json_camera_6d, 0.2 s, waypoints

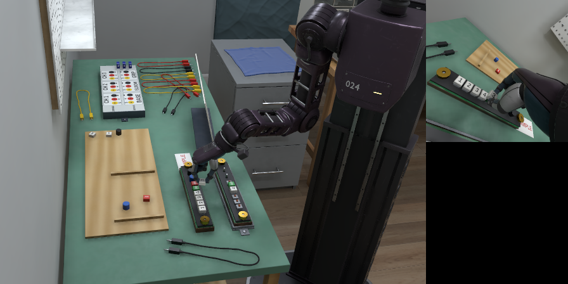R -28 104 1336, -8 84 54, -99 -2 -11, 4, tips 15 29 104, 13 53 105, 5 37 53, -9 35 47, -18 35 43. Base. Camera 896, 7 -84 -54
{"arm": {"position": [-0.028, 0.104, 1.336], "rotation": [0.082, 0.545, -0.834, -0.993, -0.024, -0.114], "gripper": 0.004, "thumb": [0.015, 0.029, 0.104], "index": [0.013, 0.053, 0.105], "middle": [0.005, 0.037, 0.053], "ring": [-0.009, 0.035, 0.047], "little": [-0.018, 0.035, 0.043]}, "base": [0.000, 0.000, 0.000]}

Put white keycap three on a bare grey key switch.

{"arm": {"position": [0.030, 0.113, 1.334], "rotation": [0.178, 0.545, -0.819, -0.981, 0.036, -0.190], "gripper": 0.000, "thumb": [0.017, 0.057, 0.090], "index": [0.018, 0.024, 0.090], "middle": [0.005, 0.037, 0.053], "ring": [-0.009, 0.035, 0.047], "little": [-0.018, 0.034, 0.043]}, "base": [0.000, 0.000, 0.000]}
